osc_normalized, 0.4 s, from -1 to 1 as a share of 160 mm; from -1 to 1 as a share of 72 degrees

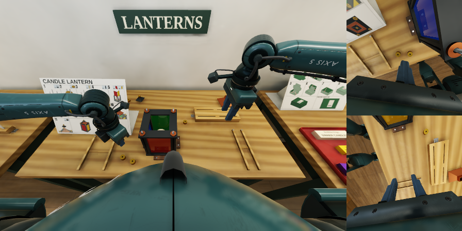R 399 -199 251, 0 0 -100, 100 0 0, 38. L 333 210 146, -1 2 -100, -59 -81 -1, 0. Base. Head 0 49. Camera 108 0 565, 66 0 -75, 0 -100 0

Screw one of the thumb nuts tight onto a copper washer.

[0.000, 0.000, 0.000, 0.000, 0.000, 0.000, 0.32, -0.010, 0.047, -0.133, 0.001, 0.000, 0.141, 0.23, 0.000, 0.000, 0.000, 0.000, 0.000]
